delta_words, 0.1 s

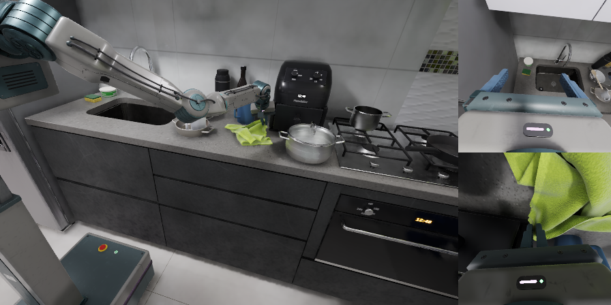R 197 443 1027, 25 89 39, -97 20 15, 7. L -958 -155 1101, 22 58 79, 96 0 -28, 110. Camera 1411, 2 52 85, 100 -3 0

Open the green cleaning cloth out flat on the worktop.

R right 9 down 33 away 4 tipaway 2 cw 1 tipright 2 open 1 L right 0
